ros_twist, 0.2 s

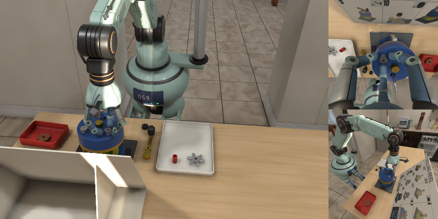R 590 44 146, 0 -1 -100, -36 -93 1, 29, tips 0 -23 146, 20 11 146, -19 11 147. Base. Camera 1197 334 661, -80 -18 -57, -22 98 0

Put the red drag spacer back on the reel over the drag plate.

twist: {linear: {x: 0.000, y: 0.000, z: 0.099}, angular: {x: 0.00, y: 0.00, z: 0.00}}
gripper: {position: 0.030}
thumb: {thumb_x: 0.000, thumb_y: 0.000, thumb_z: 0.000}
index: {index_x: 0.000, index_y: 0.000, index_z: 0.000}
middle: {middle_x: 0.000, middle_y: 0.000, middle_z: 0.000}
cmd_vel: {linear: {x: 0.000, y: 0.000}, angular: {z: 0.00}}
